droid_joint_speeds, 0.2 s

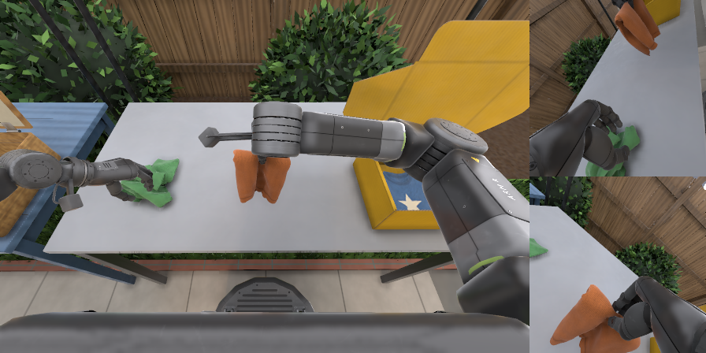R joints 75 18 -76 121 38 -104 83, 410 10 234, 7 0 -100, 99 8 7, 1, tips 15 33 124, 22 49 125, 2 49 126, -13 47 122, -27 49 109. L joints 79 88 -99 115 97 -36 -27, 368 352 123, 0 0 -100, -71 70 0, 33, tips 15 -23 124, 21 -71 125, 4 -71 125, -12 -72 121, -28 -74 109. Torso joints 330. Base. Head 0 54. Camera 72 3 630, 57 0 -82, 0 -100 0

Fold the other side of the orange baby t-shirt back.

[0.08, 0.25, 0.18, 0.13, 0.14, -0.01, -0.14, 1.00, 0.000, 0.000, 0.000, 0.000, 0.000, 0.000, 0.000, 0.000, 0.000, 0.000, 0.000, 0.000, 0.000, 0.000, 0.000, 0.00, 0.00, 0.00, 0.00, 0.00, 0.00, 0.00, 0.65, 0.000, 0.000, 0.000, 0.000, 0.000, 0.000, 0.000, 0.000, 0.000, 0.000, 0.000, 0.000, 0.000, 0.000, 0.000, 0.000, 0.000, 0.000, 0.00, 0.00, 0.00]
